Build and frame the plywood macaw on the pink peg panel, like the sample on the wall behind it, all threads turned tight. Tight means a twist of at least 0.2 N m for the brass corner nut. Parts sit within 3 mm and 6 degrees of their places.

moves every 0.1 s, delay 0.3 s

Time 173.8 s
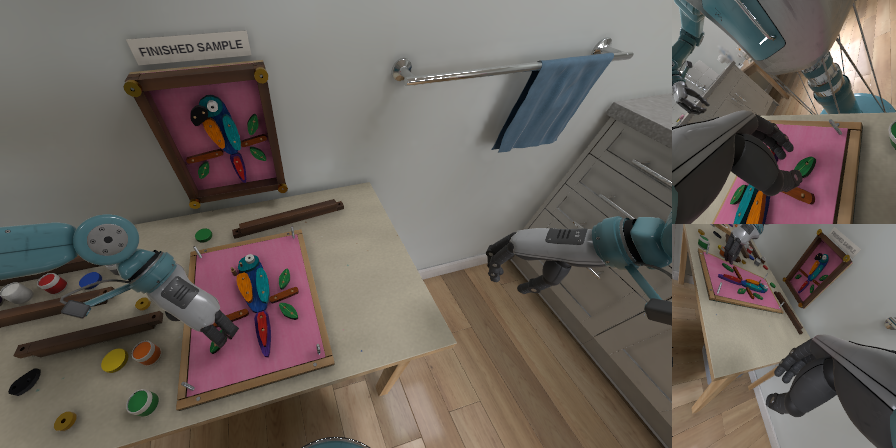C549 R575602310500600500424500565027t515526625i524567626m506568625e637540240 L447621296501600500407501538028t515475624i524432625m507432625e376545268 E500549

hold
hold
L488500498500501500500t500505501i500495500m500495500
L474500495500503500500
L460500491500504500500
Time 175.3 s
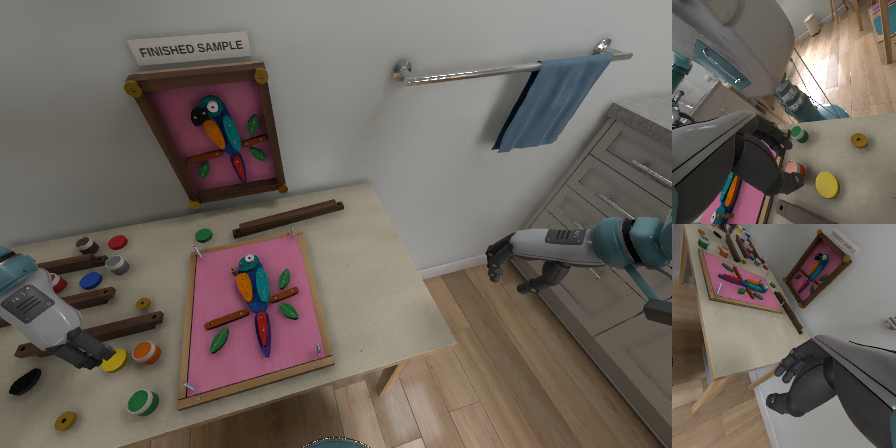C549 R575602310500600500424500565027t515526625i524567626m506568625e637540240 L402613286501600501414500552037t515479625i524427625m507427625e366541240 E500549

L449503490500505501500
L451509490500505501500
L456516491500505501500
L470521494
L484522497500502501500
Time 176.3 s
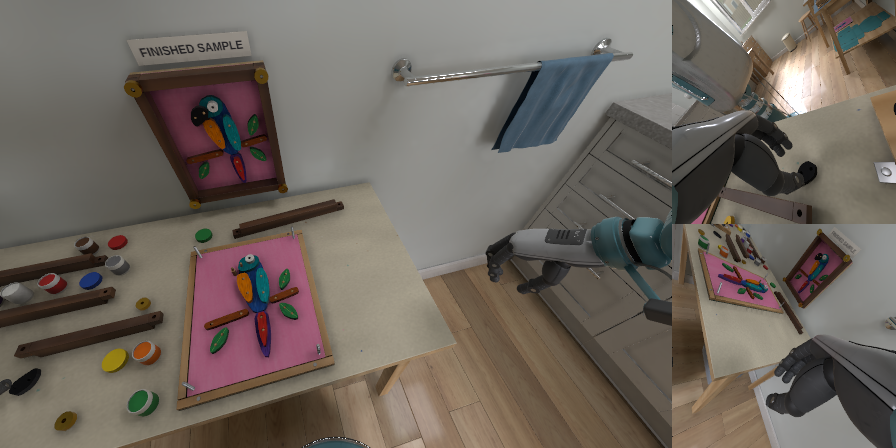C549 R575602310500600500424500565027t515526625i524567626m506568625e637540240 L364622278500600500422500563037t515479625i524427625m507427625e366542238 E500549

L499519500500501500500
L499523500
L499522500
L500518500
L500513500
L500509500
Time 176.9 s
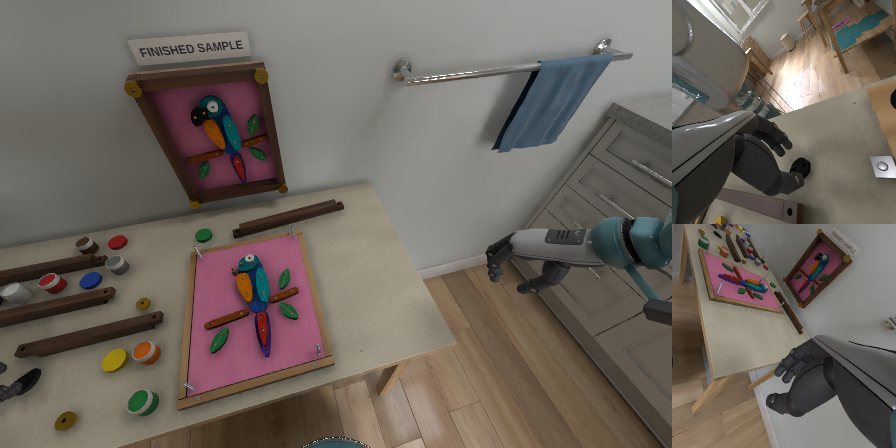C549 R575602310500600500424500565027t515526625i524567626m506568625e637540240 L364629278500600500423500564037t515479625i524427625m507427625e367544242 E500549

L500506500
hold
hold
hold
Lt500493500i499505500m500505500
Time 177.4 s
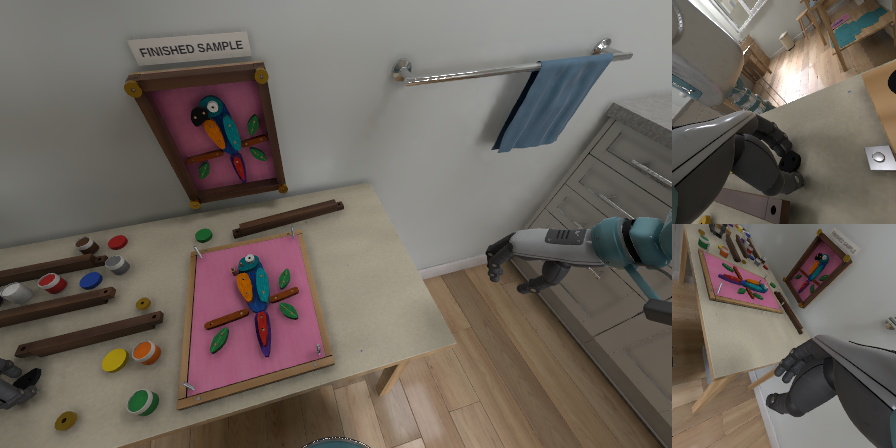C549 R575602310500600500424500565027t515526625i524567626m506568625e637540240 L363635279500600500423500564037t515479625i524427625m507427625e368546245 E500549

hold
Lt500492500i500506500m500505500
Lt500496499i500503500
Lt500493498i500502499m500502499
Li500502499m500502499
Lt500494499
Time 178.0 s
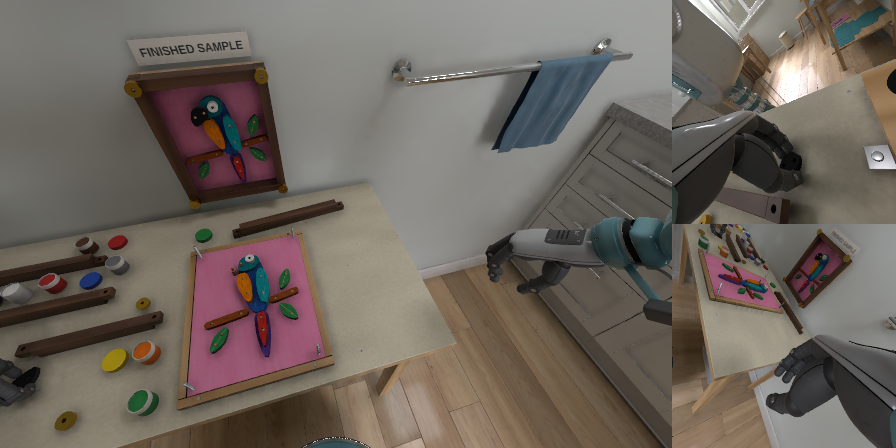C549 R575602310500600500424500565027t515526625i524567626m506568625e637540240 L363635279499600501423499564028t515476625i524433626m507432625e368546245 E500549

Lm500502500
hold
L500499499
L500495499
L500490500
L501484500
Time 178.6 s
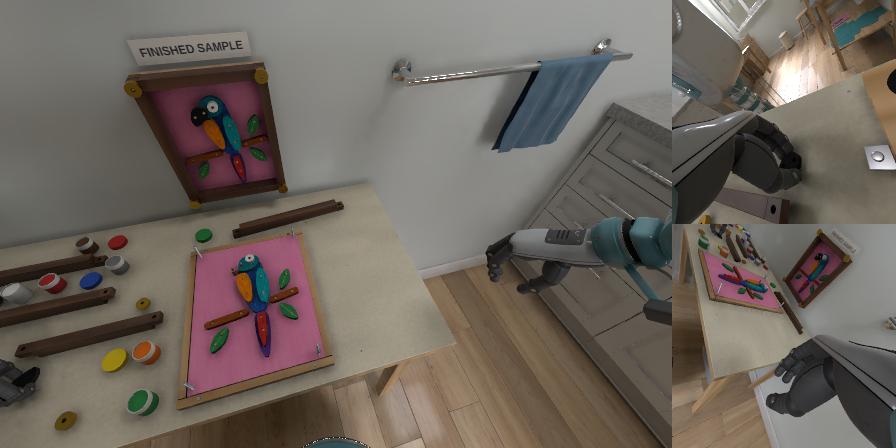C549 R575602310500600500424500565027t515526625i524567626m506568625e637540240 L363635279499600500423499564024t515473624i524434625m507433625e368546245 E500549

L500478500
L500480500
L500490500
hold
L500500500
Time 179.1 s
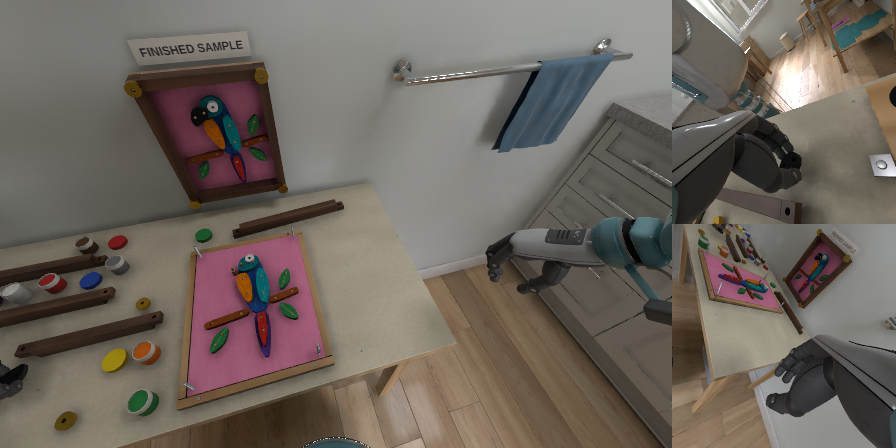C549 R575602310500600500424500565027t515526625i524567626m506568625e637540240 L363627278500600500423500564024t515472624i524434625m507433625e367544242 E500549

hold
L501493501500499500500
L503480502500497500500
L510472506500489500500
L520472513500478500500
L528480519500470500500
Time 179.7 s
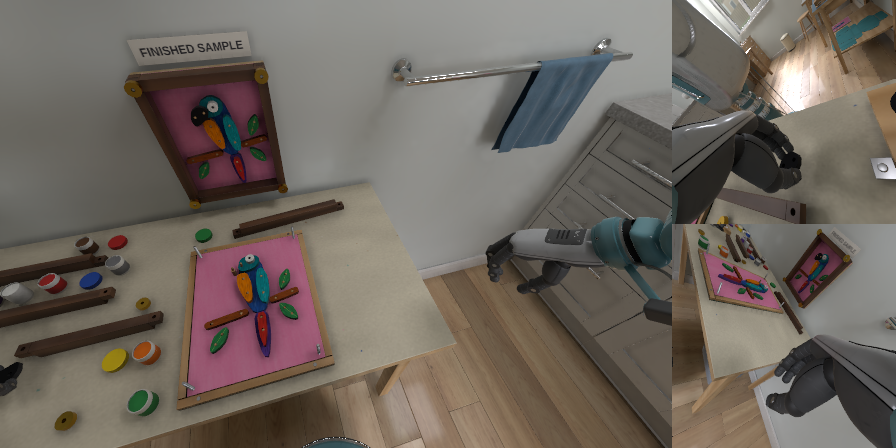C549 R575602310500600500424500565027t515526625i524567626m506568625e637540240 L364625278500600500423500563024t515472624i524434625m507433625e367543240 E500549

L532489521501466499500
L533496521501465499500
L532500521501465499500
L533501522501465499500
L533501522501465500500e499499486
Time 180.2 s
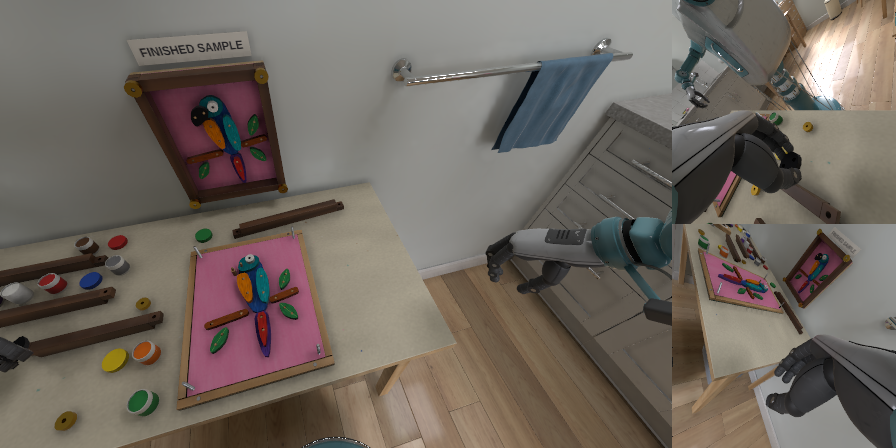C549 R575602310500600500424500565027t515526625i524567626m506568625e637540240 L375614286499600501404499528024t515472624i524434625m507433625e366540232 E500549

L533501521500465500500e500500487
L532501521501465500500e499500490
L531500521501466500500
L529500519501468500500
L528501518501470500500
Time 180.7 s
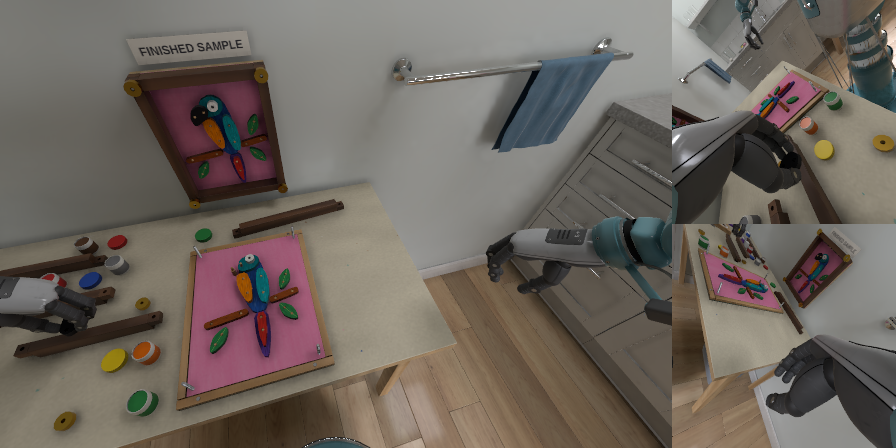C549 R575602310500600500424500565027t515526625i524567626m506568625e637540240 L392613297499600500406499465024t515472624i524434625m507433625e366539226 E500549

L526501517501473500500
L525500516501474500500
L525500515501474500500
L525500516501473500500t500497499m500503498
L525500518500472500500
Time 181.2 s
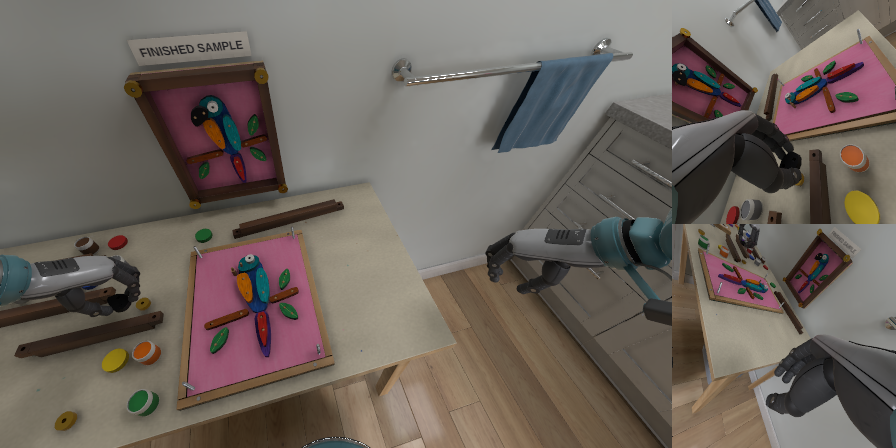C549 R575602310500600500424500565027t515526625i524567626m506568625e637540240 L407614307497600500439499421024t515472624i524434625m507433625e366539227 E500549

L528500520501469500500
L530500522501466501500
L532499523501465501500e521513566
L533499522501465500500
L532499522501464501500
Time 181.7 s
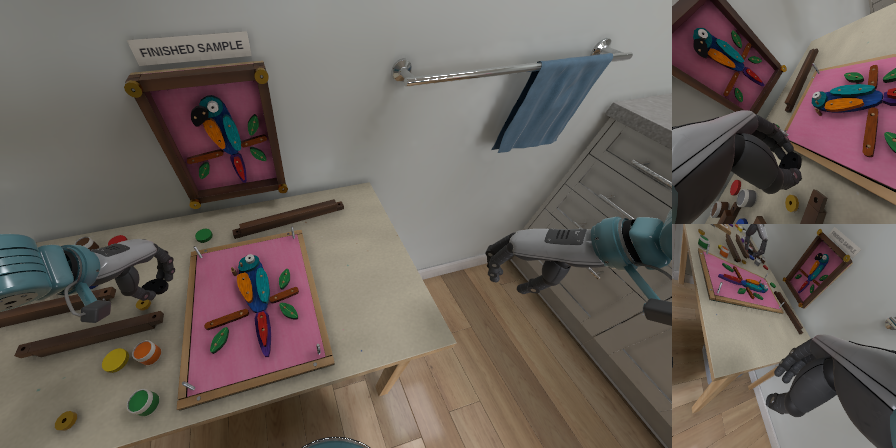C549 R575602310500600500424500565027t515526625i524567626m506568625e637540240 L420614316497600499484499401024t515473624i524434625m507434624e367543244 E500549

L532501521500464501500
L532506521500465501500
L531512520500467500500
L522517514500476500500e540516528
L512521507500487500500
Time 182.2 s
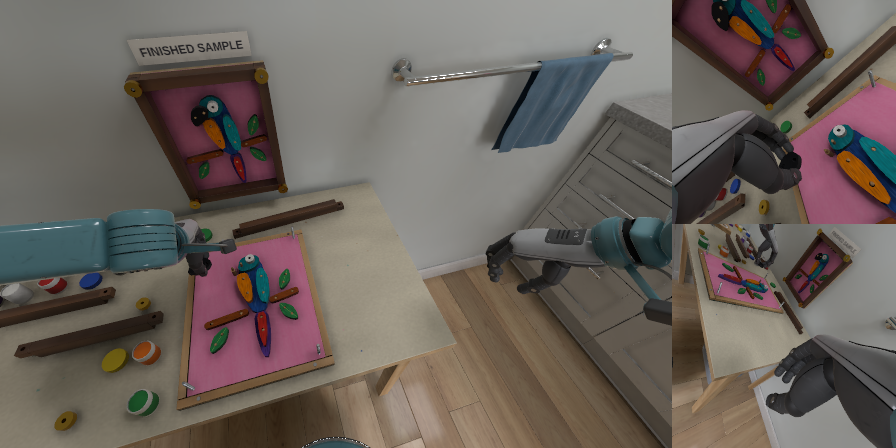C549 R575602310500600500424500565027t515526625i524567626m506568625e637540240 L437614327497600498547500412024t515473624i524434625m507434624e384552278 E500549

L504517503
L501510500
L500503500
hold
hold
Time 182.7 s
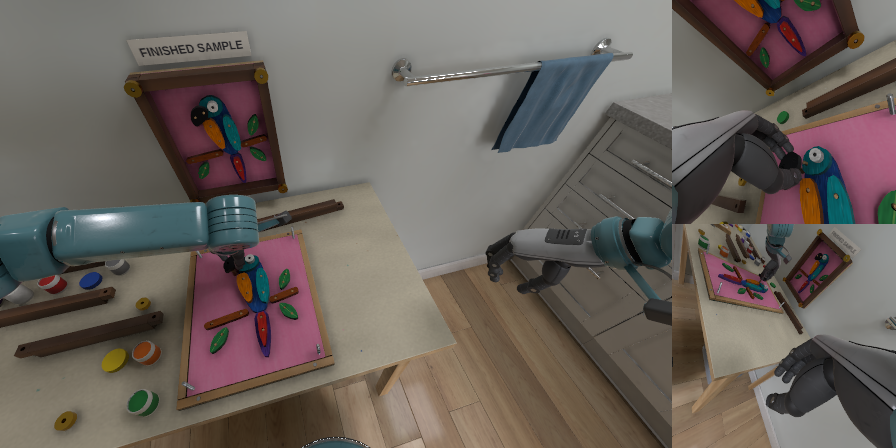C549 R575602310500600500424500565027t515526625i524567626m506568625e637540240 L447622334497600497575500434024t515473624i524434625m507434624e402560291 E500549

hold
L500501501502500498500
L500501501504500496500
L500503501504500497500
L500506500
L500509500
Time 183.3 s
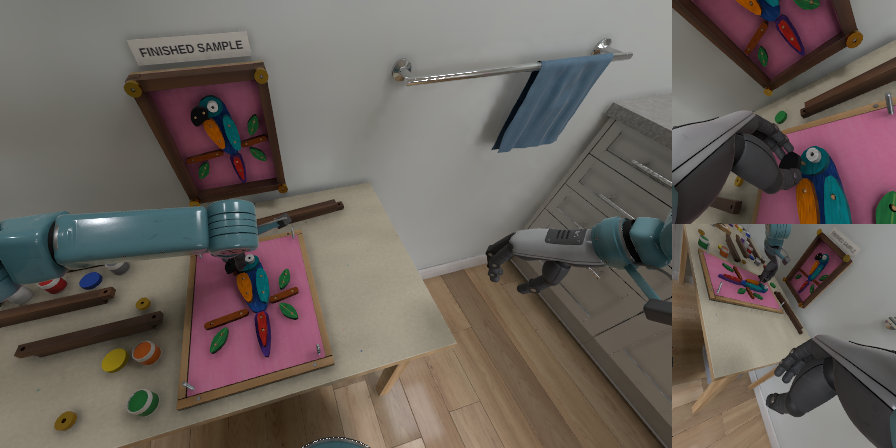C549 R575602310500600500424500565027t515526625i524567626m506568625e637540240 L447623334499600499575500434024t515473624i524434625m507434624e401560290 E500549

L500510500t501496499m500502500
L500507500
hold
hold
Lt501497500m500502500
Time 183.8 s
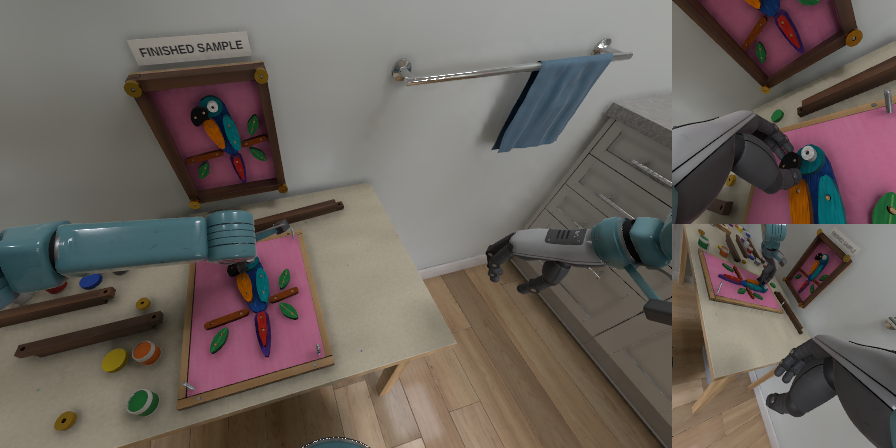C549 R575602310500600500424500565027t515526625i524567626m506568625e637540240 L447627334501600502575500434024t516473624i524434625m507434625e400562289 E500549

Lt500499500i500501500m500501500
Lt500501500i500499500m500499500
Lt500501500i500498500m500498500
Lt500502500i500498500m500498500
hold
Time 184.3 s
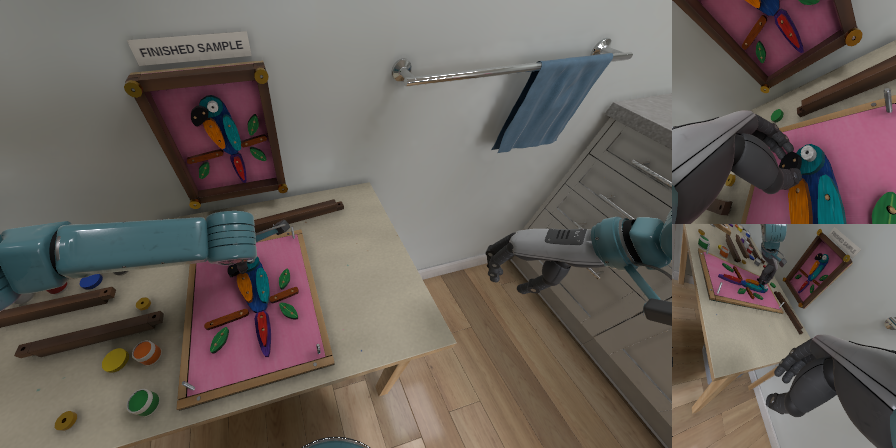C549 R575602310500600500424500565027t515526625i524567626m506568625e637540240 L447627334501600502575500434024t516473624i524434625m507433625e400562289 E500549

L500500500
L500495500t500502500
L501487501
L503476505500502500500i500499500m500499500
L506470511499504501500e503482508
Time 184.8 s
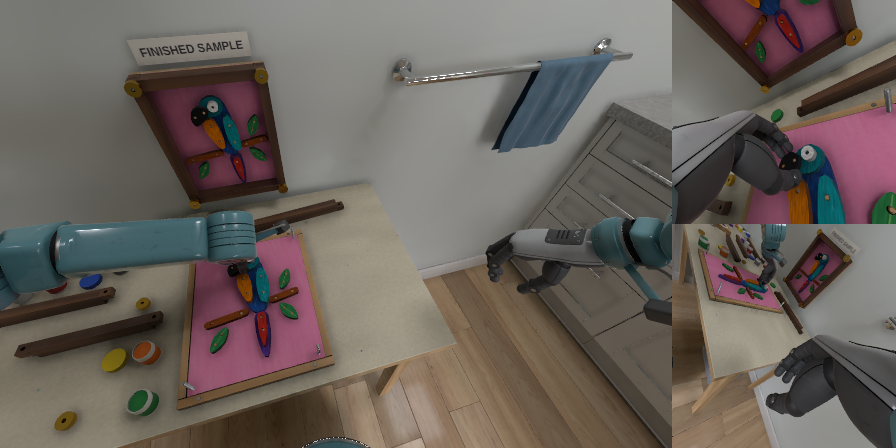C549 R575602310500600500424500565027t515526625i524567626m506568625e637540240 L447627334501600501575500434028t515475624i524432625m507431625e400562289 E500549

L513475525499508501500i500498500m500499500e511482513
L521484538500512500500
L525492544500514500500t500501501
L525496545500515500500
L525500545500515500500
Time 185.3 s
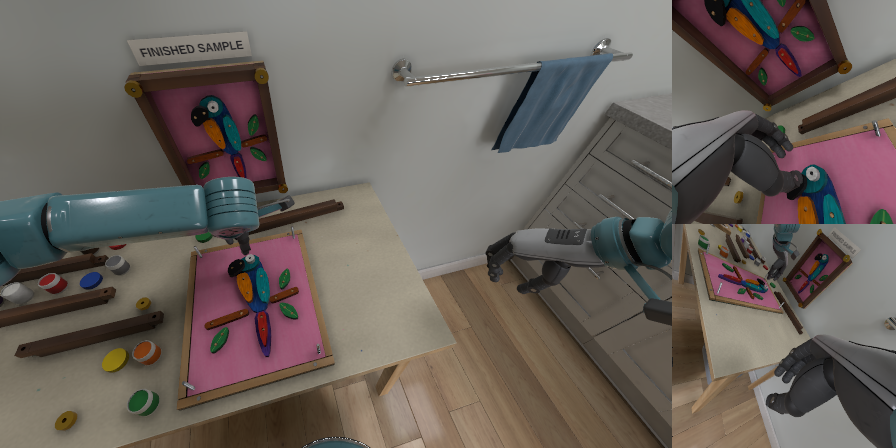C549 R575602310500600500424500565027t515526625i524567626m506568625e637540240 L451615342500600501569500428030t515476624i524430625m507430625e402556292 E500549

L525502546500515500500e530496513
L525506545501515500500e533498512
L523511541501514500500e533503509
L516517529501510500500
L509519517501506500500
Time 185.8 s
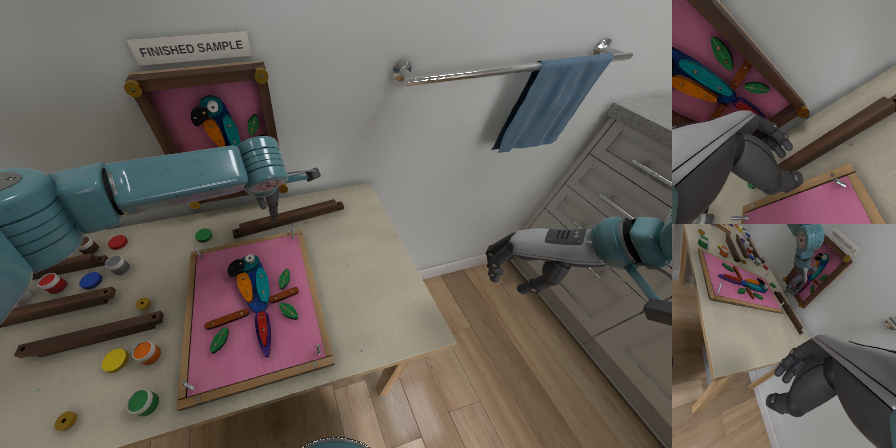C549 R575602310500600500424500565027t515526625i524567626m506568625e637540240 L465614365500600499548499412032t515477625i524430625m507430625e416554299 E500549

L503513507
L501505502
hold
hold
L500512499t500497500i500501501m500502500
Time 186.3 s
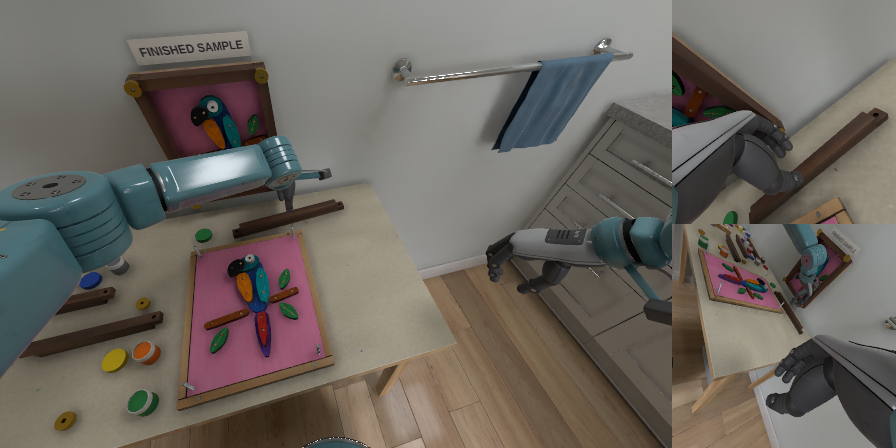C549 R575602310500600500424500565027t515526625i524567626m506568625e637540240 L471621376500600500536500407032t515477625i524430625m507430625e428557302 E500549

L501523498t500496499i499500500m500501499
L501524498t500494499i499501500m500502500
L502518500t500498500i500501500
L502516501t500501500i500502500
L500509502499501500500
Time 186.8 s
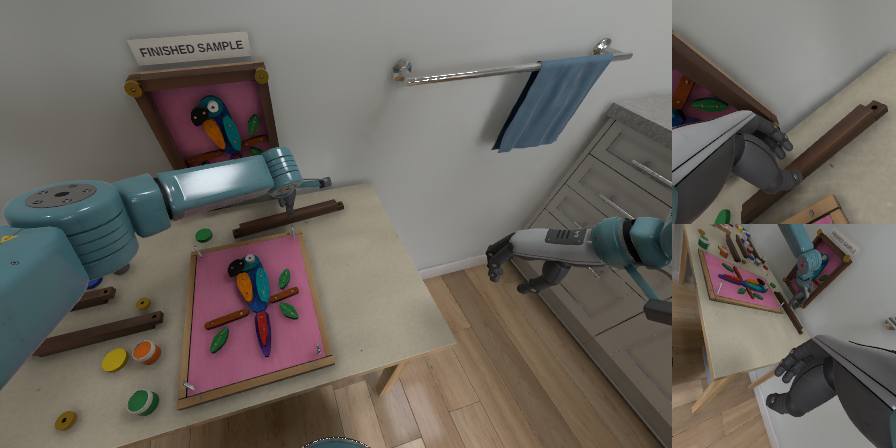C549 R575602310500600500424500565027t515526625i524567626m506568625e637540240 L470626376500600501537501407027t515474624i524430625m506433625e429560302 E500549

L499504501m500497501
Lm500496501
hold
hold
Lt500498500i500502500m500502500
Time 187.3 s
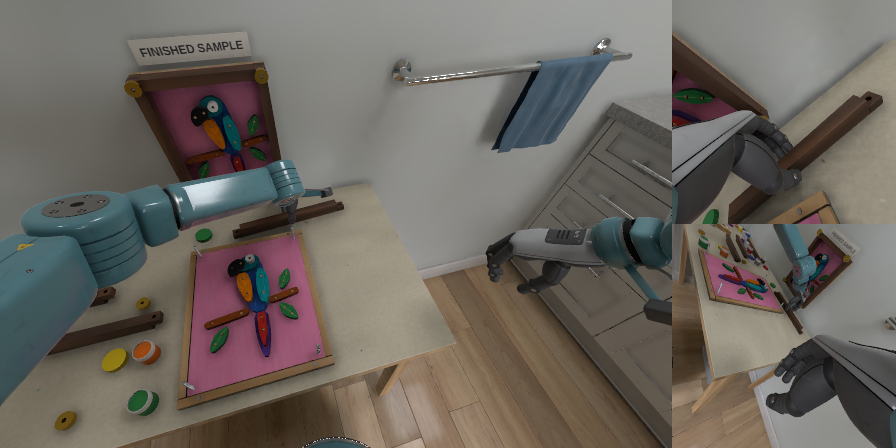C549 R575602310500600500424500565027t515526625i524567626m506568625e637540240 L471631376500600501536501407026t515474624i523432625m506434625e431563301 E500549

Lt500496500i500504500m500505500
Li500504500m500505500
Lt500496500i500504500m500504500
Lt500497500i500504500m500501499
Lt500499500i500501500m500502499
Lt500495498i500501499m500504498
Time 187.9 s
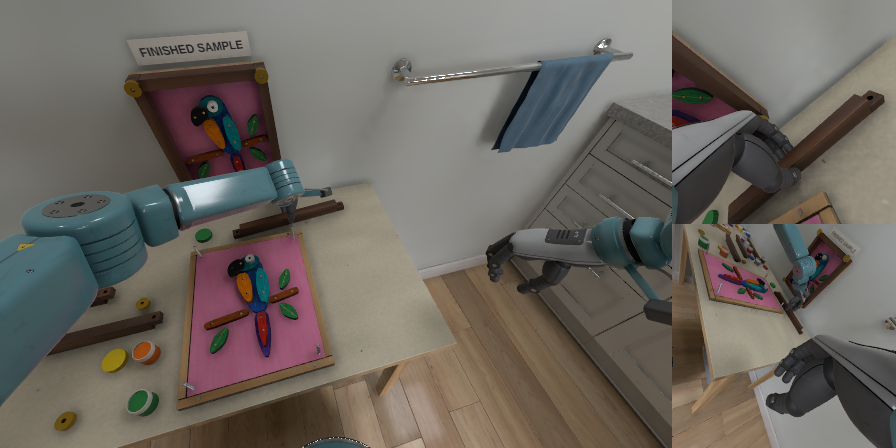C549 R575602310500600500424500565027t515526625i524567626m506568625e637540240 L471632376500600500536500407020t515471624i523435625m506437626e431563301 E500549

Lt501493498i500502499m500505498
L500499500t501492498i500503499m500505498
L500498500
L500495500t500493498
L500491500
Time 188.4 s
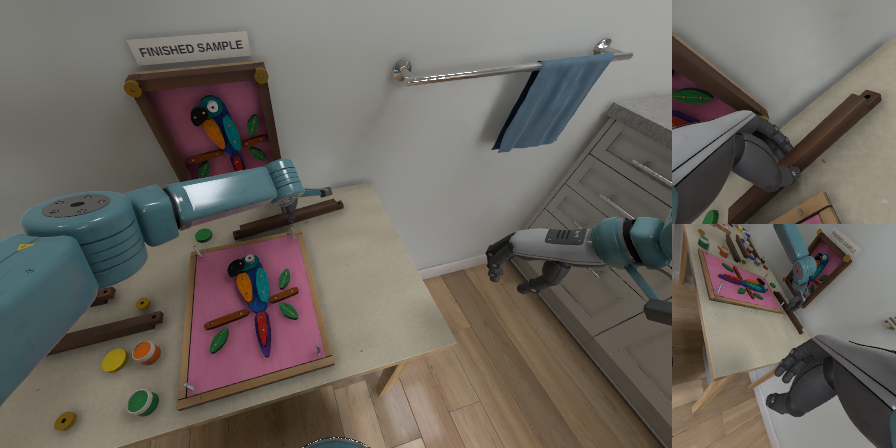C549 R575602310500600500424500565027t515526625i524567626m506568625e637540240 L471631376500600500536500407017t516469624i524437625m507438625e431563301 E500549

L500487500
L500481500e495488503
L500477500e494485503
L500484500
L500494500
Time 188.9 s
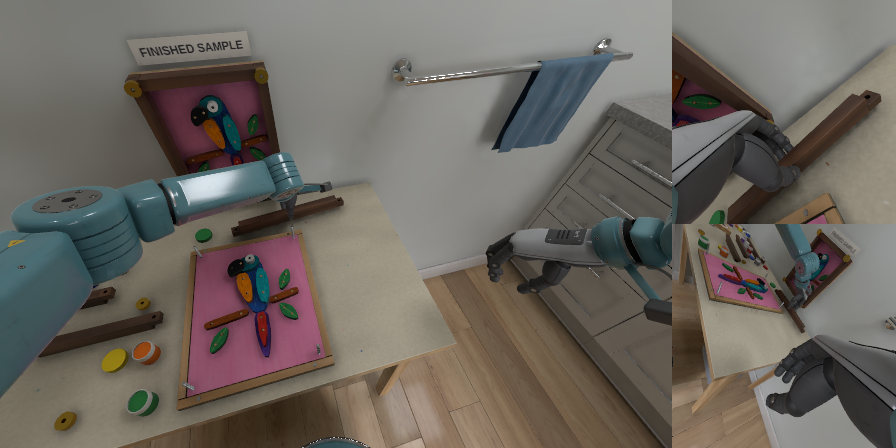C549 R575602310500600500424500565027t515526625i524567626m506568625e637540240 L471627376500600500536500407016t516469624i524437625m507438625e430561301 E500549

hold
hold
L501487496500504500500
L502475490500509500500
L505473479500520500500
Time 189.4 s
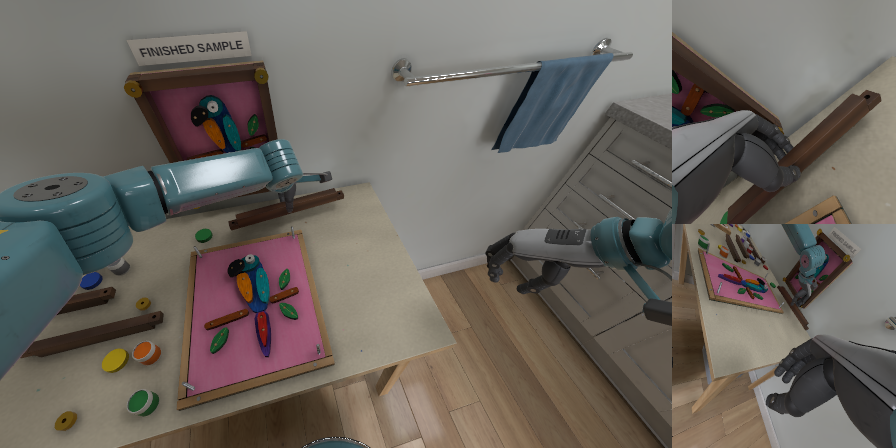C549 R575602310500600500424500565027t515526625i524567626m506568625e637540240 L471622376500600500536500407016t516469624i524437625m507438625e428557302 E500549

L508481469500530500500
L510490464500534499500e462491488
L510496463499535499500e466492487
L510499463499536500500e471494487
L510501463499536500500e475496488
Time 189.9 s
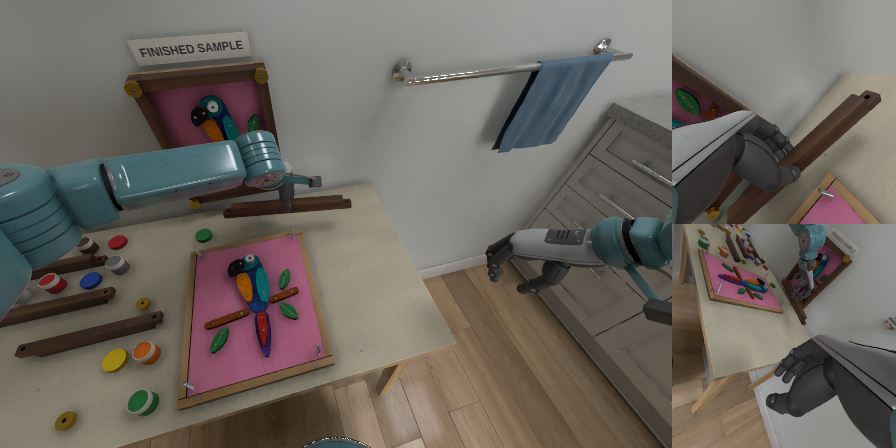C549 R575602310500600500424500565027t515526625i524567626m506568625e637540240 L474612366500600501503501400016t516469624i524437625m507438625e416553300 E500549

L510500463499536500500e479495489
L510500463499535499500e483493490
L510500463500535499500e487492492
L510501463500536499500
L510502464499535500500
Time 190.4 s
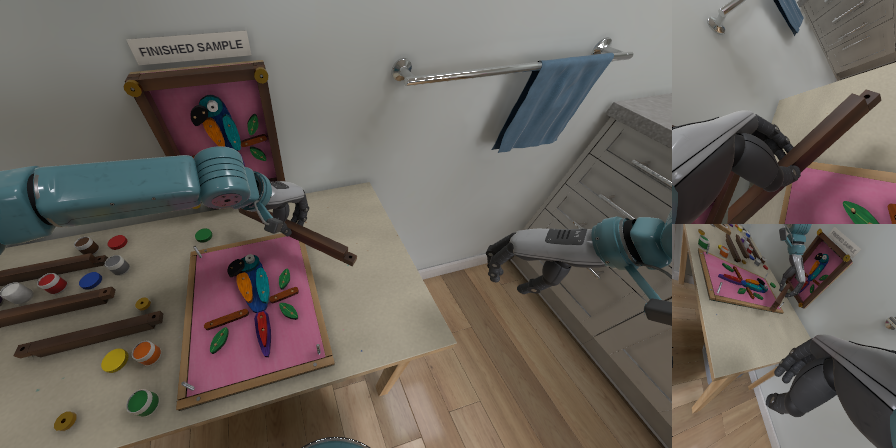C549 R575602310500600500424500565027t515526625i524567626m506568625e637540240 L479611346500600500442500418016t516469624i524437625m507438625e402550293 E500549

L510502467499533500500
L508506474499526500500
L505510483499517500500
L502509492499508500500
L501505497
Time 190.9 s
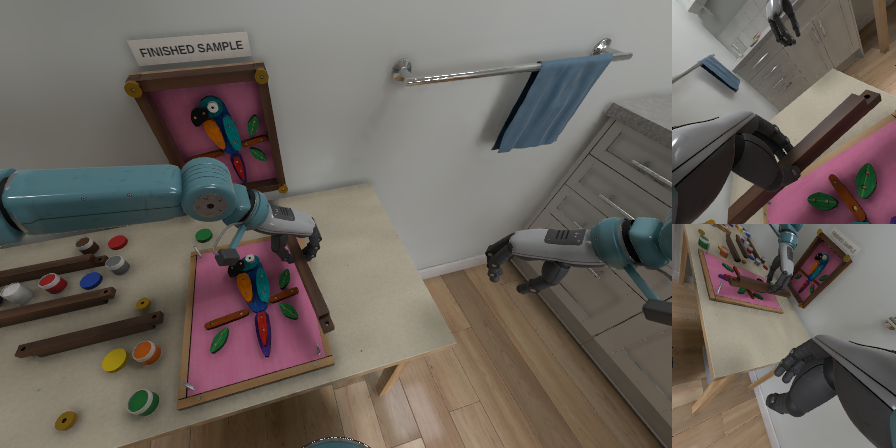C549 R575603310500600500424500565027t515526625i524567626m506568625e637540240 L484612328500600500406500466016t516469624i524437625m507438625e397547291 E500549

L500503499
L500502500
hold
hold
L500501501501500498500
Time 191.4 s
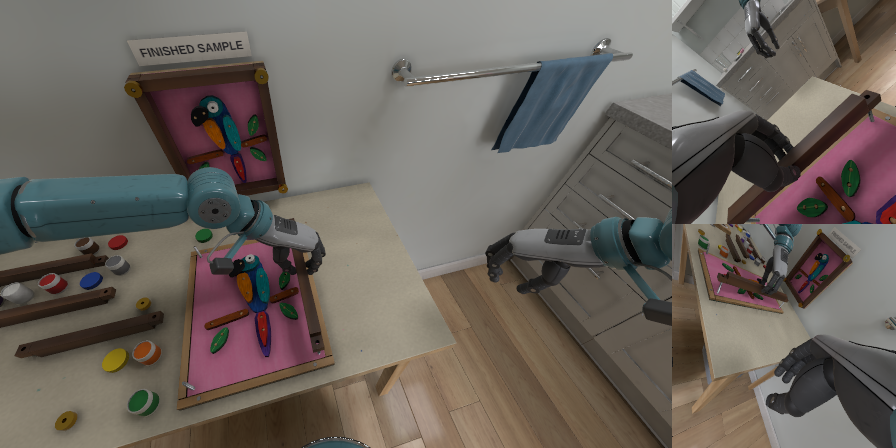C549 R575602310500600500424500565027t515526625i524567626m506568625e637540240 L484616325500600499403500477016t516469624i524437625m507438625e398550291 E500549

L500502502501500497500
L499503502
L500505501500500499500
L500507500
L500507499
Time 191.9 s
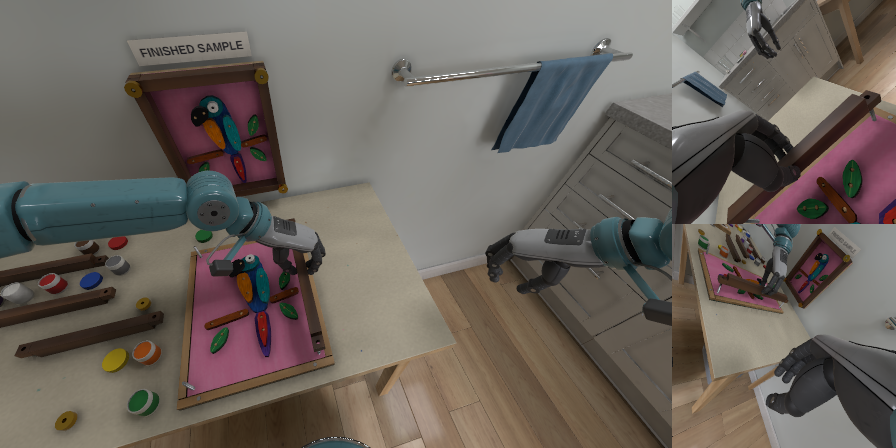C549 R575602310500600500424500565027t515526625i524567626m506568625e637540240 L485617325503600500403503477016t516469624i524437625m507438625e398551290 E500549

L500504500
L500502500
hold
hold
hold
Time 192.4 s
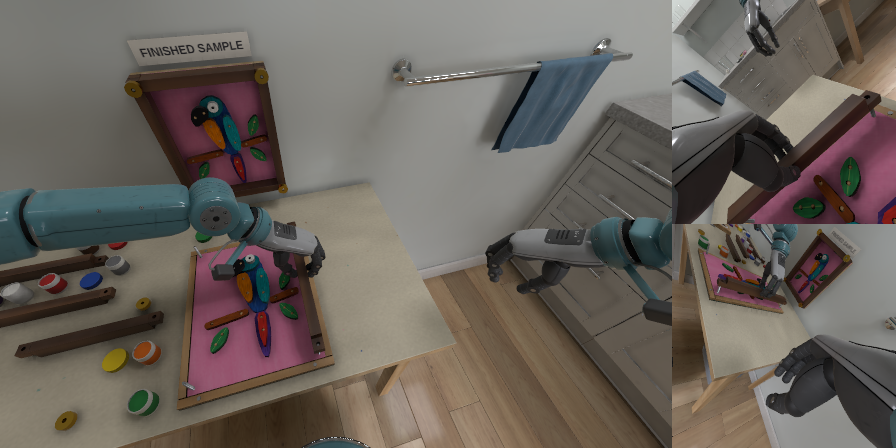C549 R575602310500600500424500565027t515526625i524567626m506568625e637540240 L485619325503600500403503477016t516469624i524437625m507438625e398552290 E500549

L500505500
L500510500500500501500
L500513500
L501513500
L501512500
L501509500e503502502
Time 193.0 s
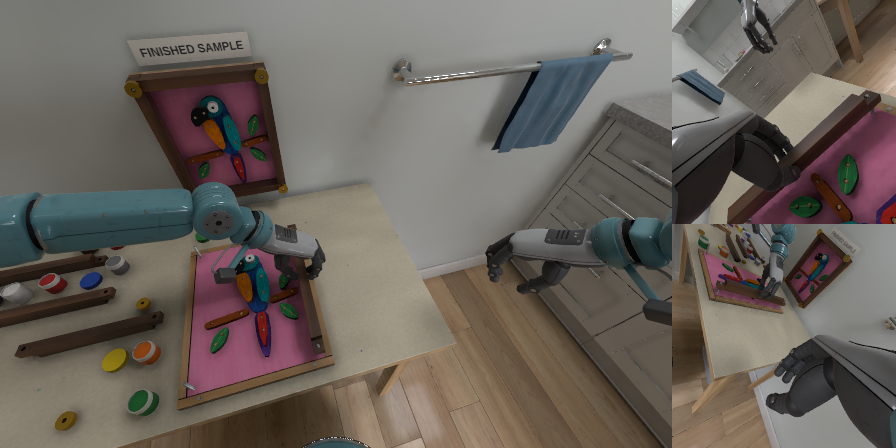C549 R575602310500600500424500565027t515526625i524567626m506568625e637540240 L485622325503600500403503477016t516469624i524437625m507438625e398554290 E500549

L500507500e502500502
L500505501t499493498i499503499m500504499
hold
hold
hold
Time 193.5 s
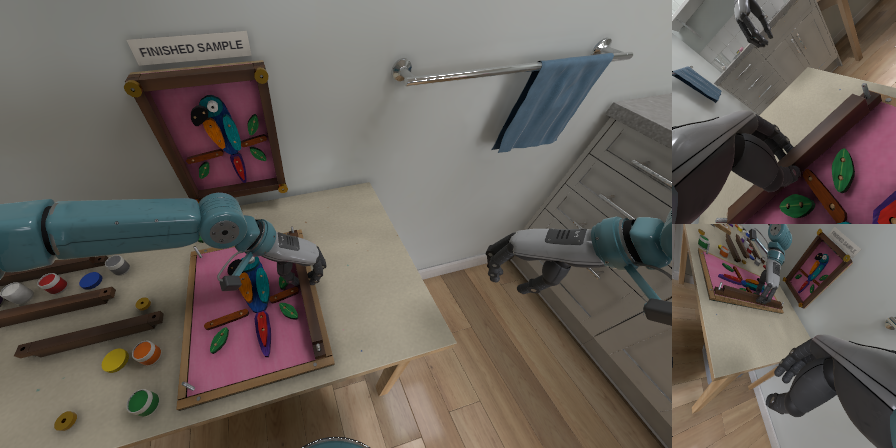C549 R575602310500600500424500565027t515526625i524567626m506568625e637540240 L485627325503600500403502477016t516469624i524438625m507438625e400555291 E500549

L500501500t499494499i500502500m499503500
Lt500498500i500501500m500501500
Lt500501500i500499500m500499500
Lt500501500i500498500
Lt500502500i500498500m500498500
Li500498500m500498500
Li500499500
Li500499500m500497500
L500499500i500499500
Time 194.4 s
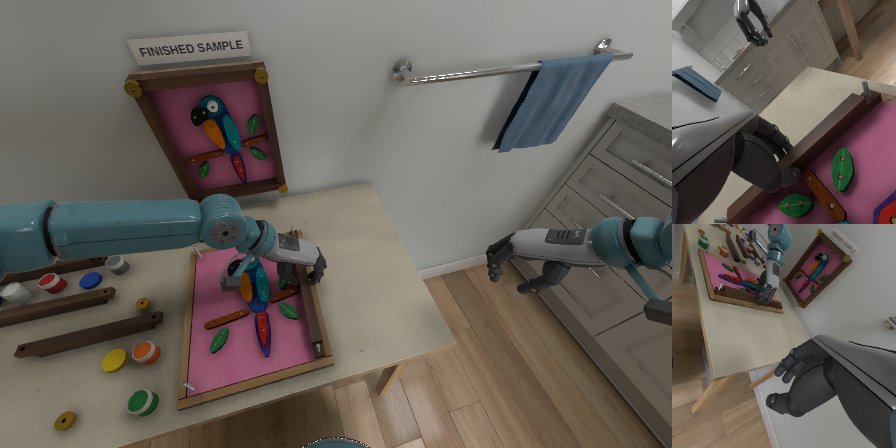C549 R575602310500600500424500565027t515526625i524567626m506568625e637540240 L485628325503600500403502477021t515472624i524436625m507436626e400556291 E500549

L500495500t500501500
L500490500i500499500
L500484500
L500478500
L500472500
L500471500
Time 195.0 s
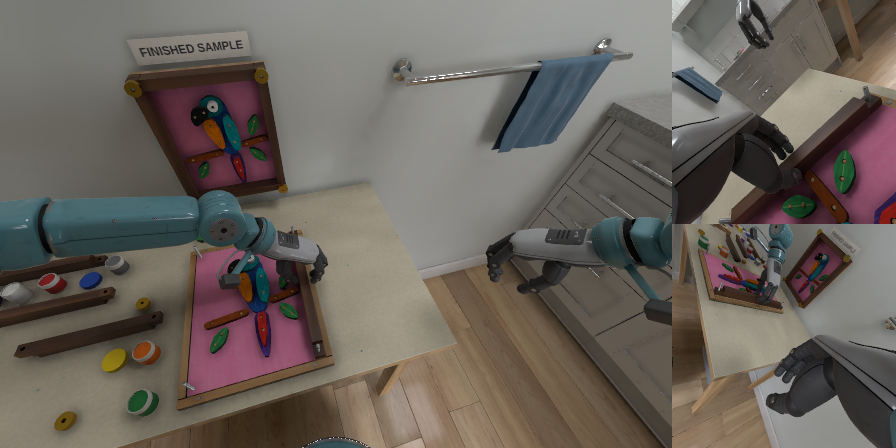C549 R575602310500600500424500565027t515526625i524567626m506568625e637540240 L485625325503600500403503477024t515473624i524434625m507433626e400555291 E500549

L500481500
hold
hold
hold
B499503500
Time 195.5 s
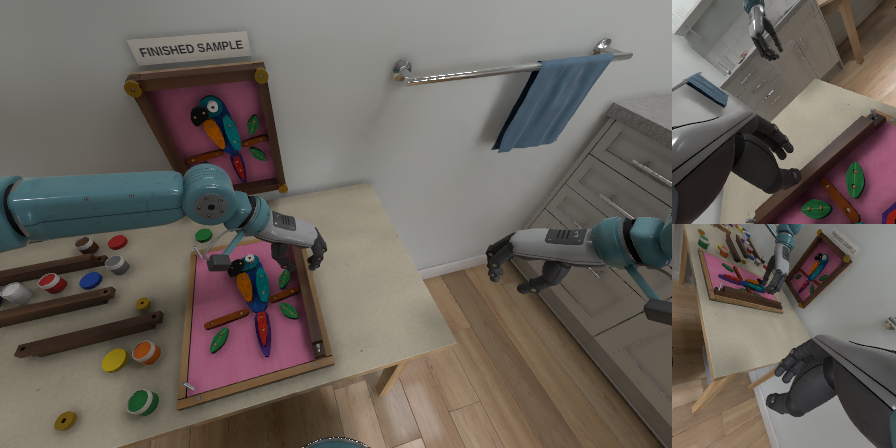C549 R575602310500600500424500565027t515526625i524567626m506568625e637540240 L485613325503600500403503477024t515473624i524434625m507433626e397549290 E500549

B497512500
B493525501
B490537501
B487547501
B486554501
B484558501
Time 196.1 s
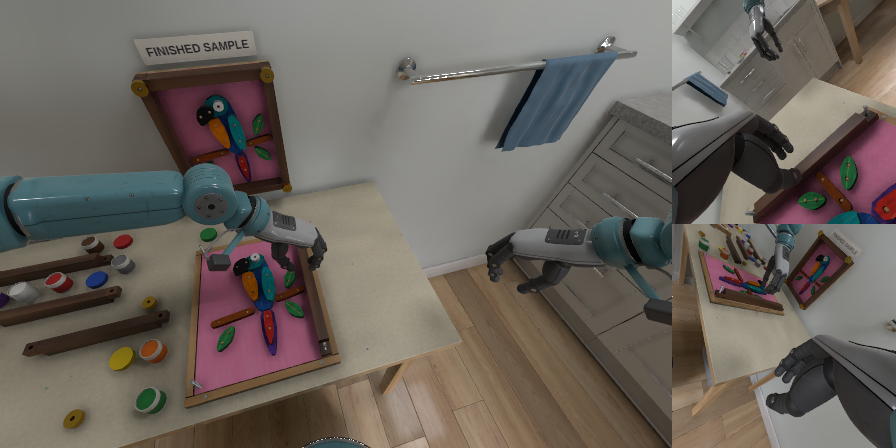C549 R575603310499600500424499565027t515526625i524567626m506568625e636540239 L484613325502600500403502477024t515473624i524434625m507433626e397549290 E500549

B484560501
B484559501
B485554501
L501500500 B487547501
B490538500
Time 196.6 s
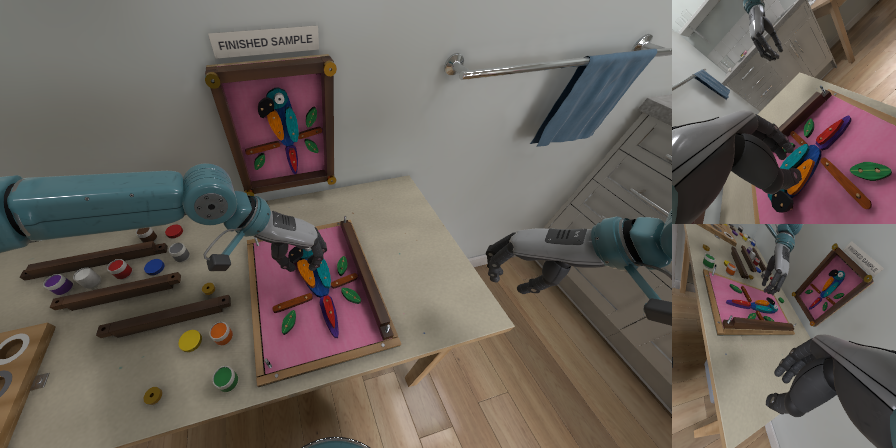C549 R575602310500600500424500565027t515526625i524567626m506568625e637540240 L485613325503600500403502477024t515473624i524434625m507433626e397549291 E500549

B493526500
B496514500
hold
hold
hold
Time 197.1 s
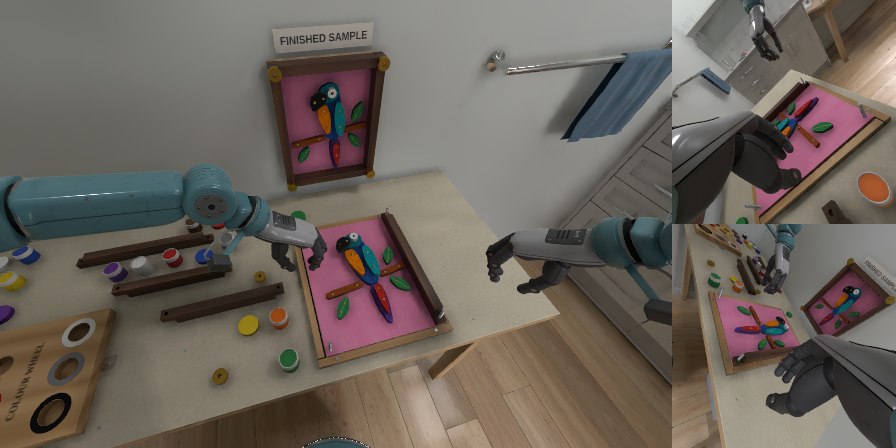C549 R575602310500600500424500565027t515526625i524567626m506568625e637540240 L485613325503600500403503477024t515473624i524434625m507433626e398549291 E500549

hold
hold
hold
hold
L487500503500494500500t500501500i500499500
